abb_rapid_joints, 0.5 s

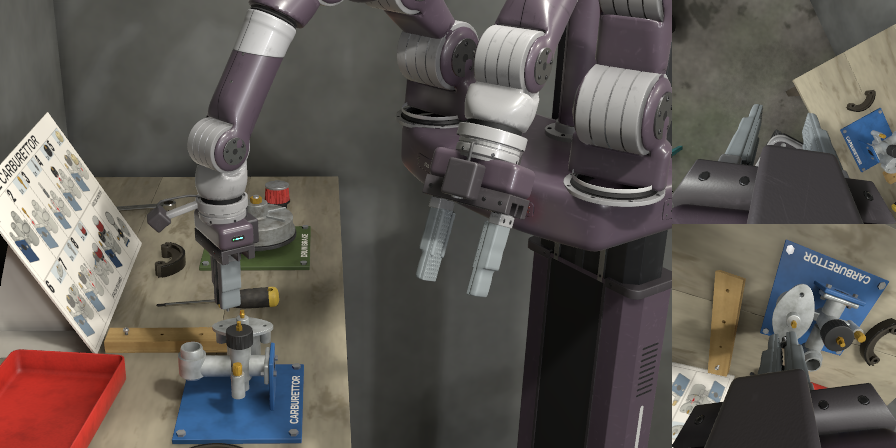R joints -11 39 29 80 0 33 -166, 485 -109 957, -1 0 -100, 5 100 0, 8. L joints 20 -7 36 104 1 22 0, 443 324 1153, 39 14 -91, 34 -94 0, 49. Torso joints 815. Base. Camera 1027 1010 1583, -50 -77 -39, -84 54 0
T_ROB_R: MoveAbsJ [-10.6,38.6,28.8,80.2,-0.1,33.1,-166.2], vmax, fine, tool0;
T_ROB_R: g_MoveTo 7.7;
T_ROB_L: MoveAbsJ [19.6,-6.7,36.1,103.8,0.5,22.1,-0.4], vmax, fine, tool0;
T_ROB_L: g_MoveTo 49.1;
Set_torso [814.7];
Set_base [0.0,0.0,0.0];

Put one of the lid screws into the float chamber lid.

T_ROB_R: MoveAbsJ [-10.2,42.4,27.9,76.7,-0.2,33.6,-166.4], vmax, fine, tool0;
T_ROB_R: g_MoveTo 0.0;
T_ROB_L: MoveAbsJ [19.6,-6.8,36.1,103.9,0.6,22.1,-0.4], vmax, fine, tool0;
Set_base [0.0,0.1,0.0];
